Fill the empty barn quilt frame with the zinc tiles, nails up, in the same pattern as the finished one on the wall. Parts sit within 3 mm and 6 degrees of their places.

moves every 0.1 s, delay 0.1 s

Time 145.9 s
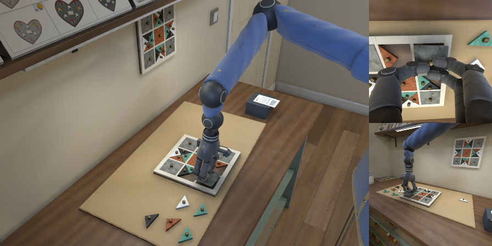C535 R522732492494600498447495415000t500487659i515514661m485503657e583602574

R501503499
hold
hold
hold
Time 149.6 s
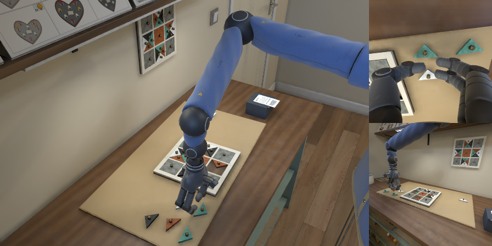C535 R509732453500600499439499421020t500478659i515520660m485520660e553603546

R485499450501504500500
R486499456501504501500e478506463
R490503468500504501500e485506472
R494507481500503500500
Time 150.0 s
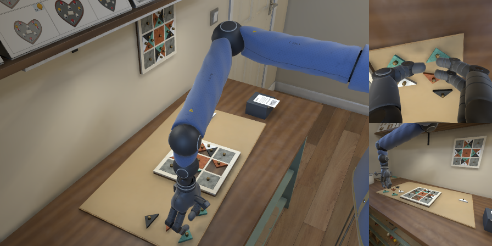C535 R502732433501600500434500425020t500478659i515520660m485520660e541606527

R498508491
R500507497
R501505499500500501500
hold
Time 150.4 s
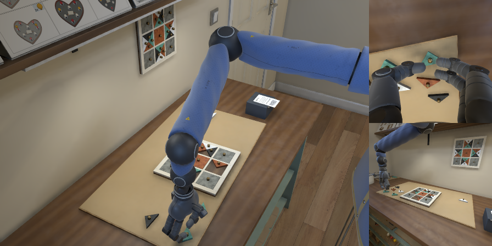C535 R501736430501600500432501426020t500478659i515520660m485520660e539609522

R501500498
hold
hold
hold
R500506500500501500500t500506500i500495500m500495500
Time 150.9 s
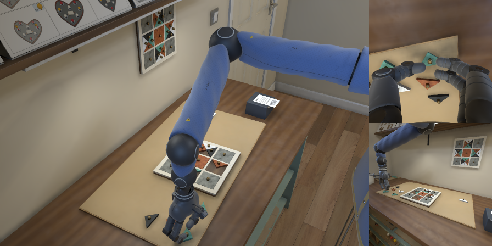C535 R501736430500600500432500426020t500478659i515520660m485520660e539609522

R501512500
R501511499t500506500i500495500m500495500
R501506498t500504500i500495500m500495500
R501502499t500503500i500495500m500495500
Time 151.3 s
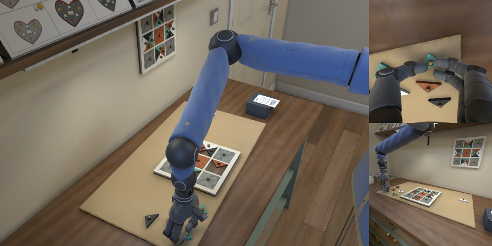C535 R501740430501600500432500427010t500484659i515516660m485516660e539612522

Rt500498500m500495500
Ri500500501m500495500
Ri500501500m500495500
Rt500503499i500499500m500499499
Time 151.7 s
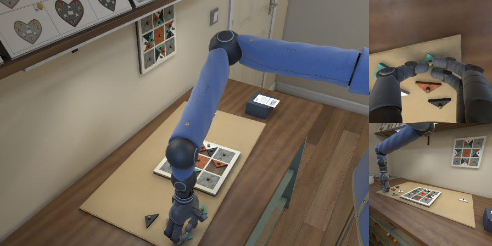C535 R501740430500600500432500427005t500484658i515512660m485510660e539613522

Rt500506498i500496499m500498498
R501501499t500508497i500494498m500497497
R501500499
R501497499t500507496i500493497
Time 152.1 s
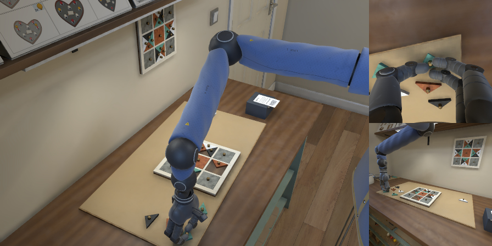C535 R501741430500600500432500427002t500485658i515513659m485507658e539613522

R500493499i500492497m500498499
R500487498t500507497
R501483500500499500500e500488503
R504479510500494500500e506484510
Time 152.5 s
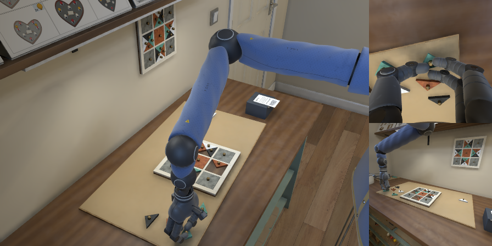C535 R501737430500600500432500427000t500486658i515513660m485504657e539611523

R506478522500488500500t500507496i500490496m500499500e512481521
R508486535499484500500e520486535
R508490543499482501500e524487540
R511497547499481501500e527491541
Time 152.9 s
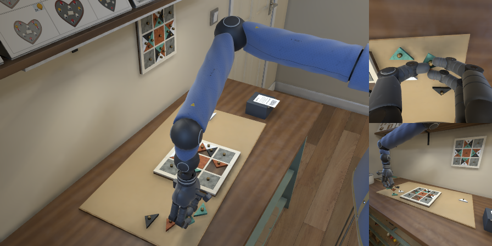C535 R503730441499600499446499416000t500487659i515513661m485504657e544603531

R511498548499480500500e528493539
R510498547499480500500e531494541
R510499548499481501500e532494539
R511500548499481501500t500508495i500489494m500499500e533495537
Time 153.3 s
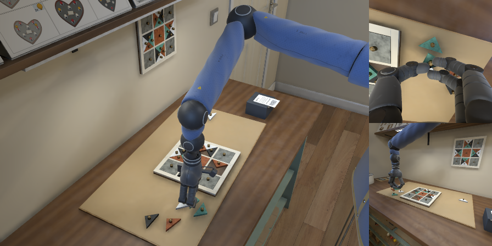C535 R508730462499600497473497404000t500486659i515513661m485503657e556599548

R511498548500481501500e533495534
R511499548500481501500e535496534
R510498548500480501500e536497533
R510498548499480501500e537495531
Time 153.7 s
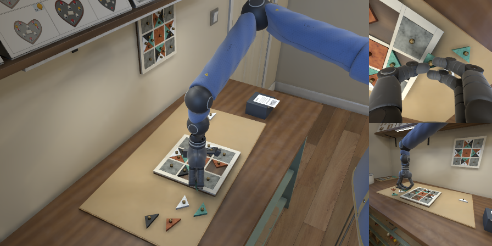C535 R512730484498600495502495400000t500487659i515513661m485503657e570597563

R510499548499481502500e537495528
R511499548500481502500
R511498548500481502500
R510498548500481502500e537498523
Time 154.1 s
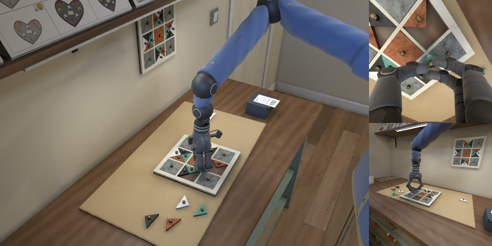C535 R516730505497600494530495405000t500487659i515513661m485503657e586594576

R510499548500480502500e535497520
R510499544500480502500e533498518
R509499538500481502500e531507517
R506502527500483502500e526516515
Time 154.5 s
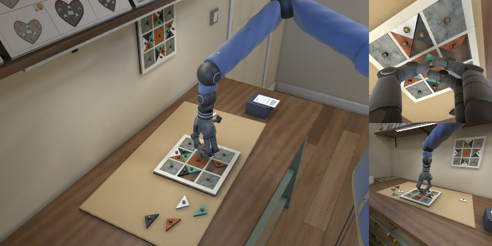C535 R520730525496600492557495418000t500487659i515513661m485503657e602593585

R504505517501486502500e515515509
R503507507501492501500
R500507501
R501506498
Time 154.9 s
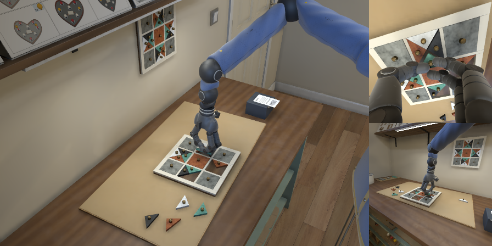C535 R521733532495599491570497428000t500487659i515513661m485503657e609598589

R501503498
R501500499
hold
hold
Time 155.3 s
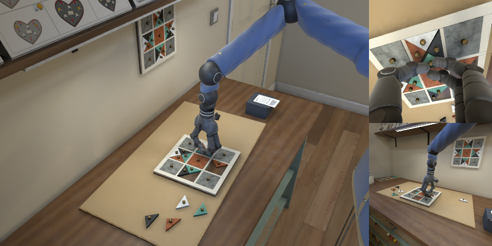C535 R521735532495600491570497428000t500487659i515513661m485503657e608599589

hold
hold
Rt500507496
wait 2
R499499499500500499500
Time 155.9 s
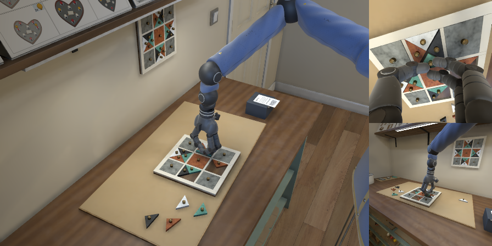C535 R521735531495599491569497428000t500486659i515513661m485503657e608599589

R498500500499500498500
R498501500
R500501500500500499500
R502501501
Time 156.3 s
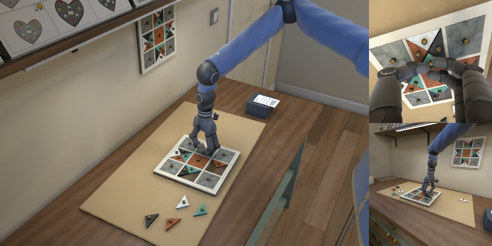C535 R520735532497599490569495428000t500486659i515513661m485503657e607599588

R503500502
R503500501502500500500
R502501499503500499500
R499501498503500498500
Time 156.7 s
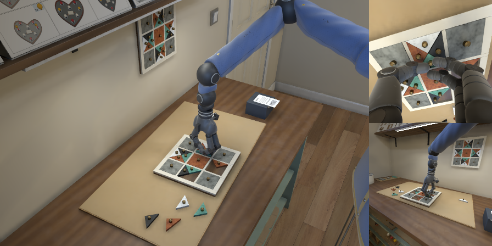C535 R521736533498600492569496428000t500486659i515513661m485503657e607599588

R498501499503500498500
R499501497505500498500
R500502496506500497500
hold
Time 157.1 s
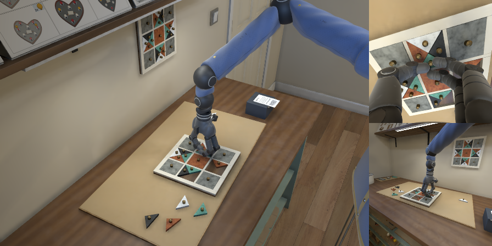C535 R521737532501600497569498428000t500487659i515513661m485503657e602599586

R501500498502500499500
hold
hold
hold
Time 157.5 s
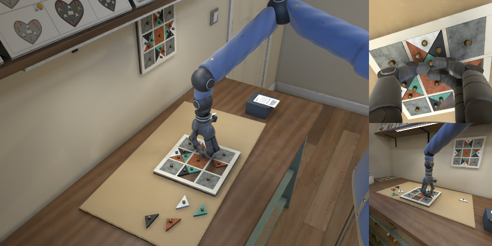C535 R521738532502600500569498428000t500487659i515513661m485503657e598598584

hold
hold
R500499499
Ri500488493
hold
R500499498
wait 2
Rt500504498i500494497
R500497499t500499500i500499500
R500494499t500498500i500501500m500502500
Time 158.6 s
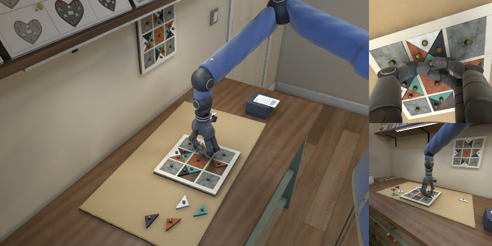C535 R520738532502600500569498428000t500487659i515513661m485503657e598598584

R501492499t500497500i500503500m500503500
R501489498t500496500i500505500m500505500
R501488500t500493500i500508500m500513502e503494501
R502489511i500506499m500514502e509494504
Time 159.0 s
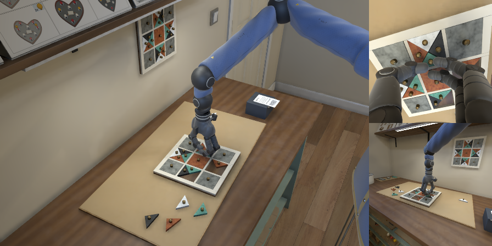C535 R521735532502600500569498428004t500484659i515515661m485505657e599597584

R504491524i500503499m500512502e516498508
R507495537m500506502e525500513
R508497545500501501500e527501513
R509499550m500502501e531510515
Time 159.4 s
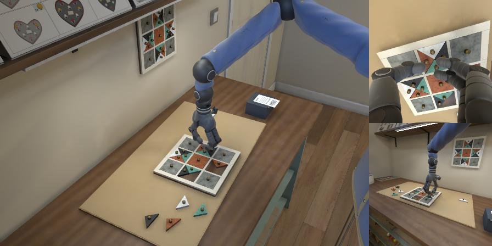C535 R522732542502600500569498428019t500478659i515521660m485519659e605595587

R509498551e532516515
R510499551m500501500
R509498551501501501500
R509498551
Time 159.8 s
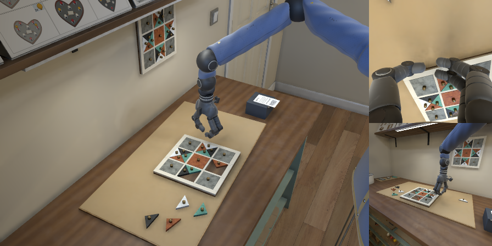C535 R525732564502600499569498427020t500478659i515521660m485521660e618599593

R509498552e518502506
R509498552501501500500e513500504
R509498551
R508499547501501501500
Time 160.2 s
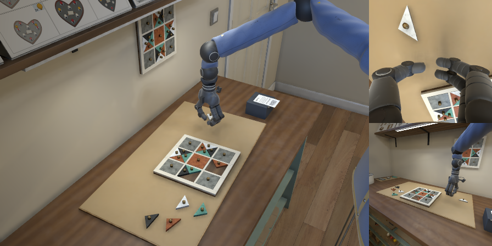C535 R529732587501600499568499426020t500478659i515521660m485521660e627600596

R508499541
R506502530
R503505518
R502507507e500511501
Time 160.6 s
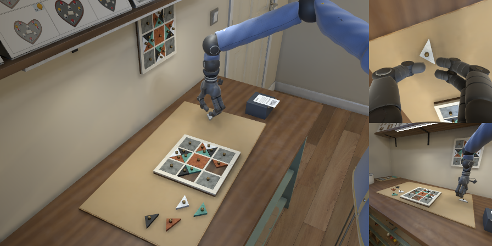C535 R532733605500600499567499426020t500478659i515521660m485521660e631601597

R501506501e500513501
R501504499e500510501
hold
R501499498
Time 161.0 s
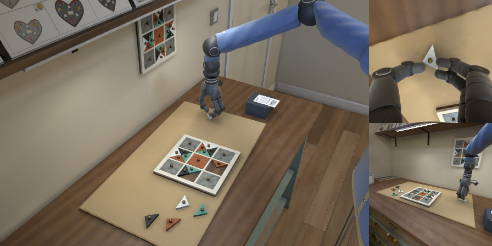C535 R532736607500600500567500426020t500478659i515521660m485521660e632605597

hold
hold
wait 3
R500497499
hold
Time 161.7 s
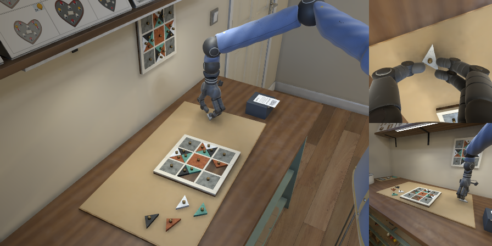C535 R532736607500600500567500426020t500478659i515521660m485521660e632605597

hold
hold
R501506499500501500500t500505500i500495500m500495500
R500512499
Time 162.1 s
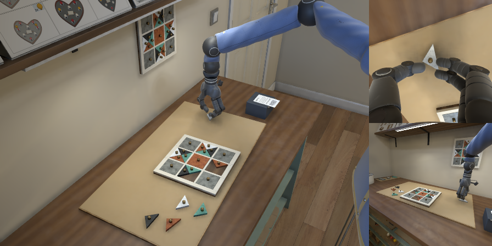C535 R532736607500600500567500426020t500478659i515521660m485520660e632605597

R500511498t500505500i500495500m500495500
R500505498t500504500i500495500m500495500
R501501499t500503500i500495500m500495500
Rt500503500i500495500m500495500
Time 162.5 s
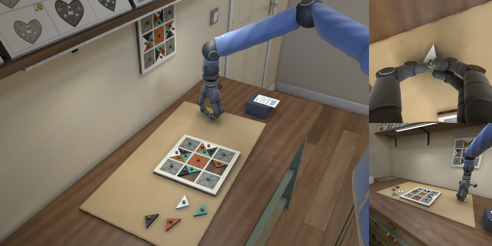C535 R532740607500600500566500425008t500484658i515515660m485514660e630607597

Rt500503500i500501500m500495500
Rt500500501i500501500m500495500
Rt500500499i500499500m500500499
Rt500502499i500495499m500499499
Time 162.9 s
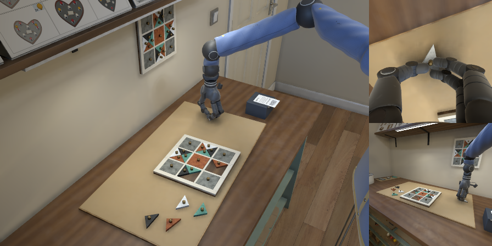C535 R532740607500600500566500425003t500486658i515514660m485508660e630607597

Rt500505498i500493498m500498498
R501500499t500506497m500496498
R501497499t500507497i500493497m500496498
R501493499i500492497
R501486499
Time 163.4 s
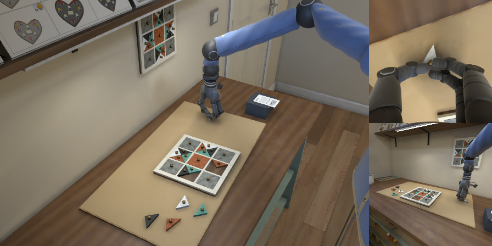C535 R532740607500600500566500425001t500487658i515513660m485506658e630607597

R501481497t500507496i500491497m500498500
R501478486t500505497i500492497m500500501
R502478473501500500500t500503498i500494498m500502502
R502483460e502492500
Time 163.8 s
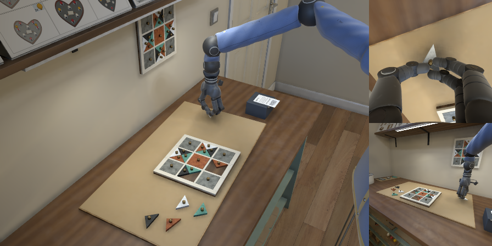C535 R532734605500600500566500425000t500487659i515513661m485504657e633605598

R503492451501499500500
R502496446501499500500
R503498444501499500500t500505497i500494497m500499499
R504499444e488500497
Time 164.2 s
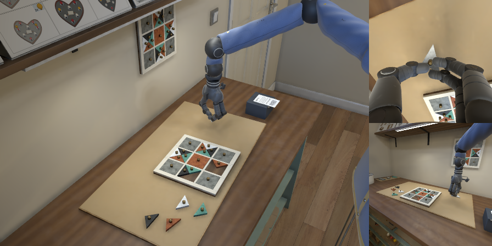C535 R533730586499600503567502426001t500486659i515513661m485506659e633603598

R503499444500499500500t500506497i500493497e485498496
R503498444501499500500t500506496m500499499e484499496
R503498444t500505497e481501495
R503498444500499500500t500504497i500494497m500500501e479501494
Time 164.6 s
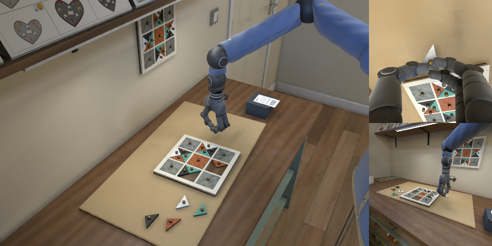C535 R534730563499600505568504427000t500487659i515513661m485505658e628602596

R503498444500499500500m500501501e475500492
R503499445501500500500t500503498i500495498e471500490
R503499445501500500500e470501489
R504499444501499500500e469501488
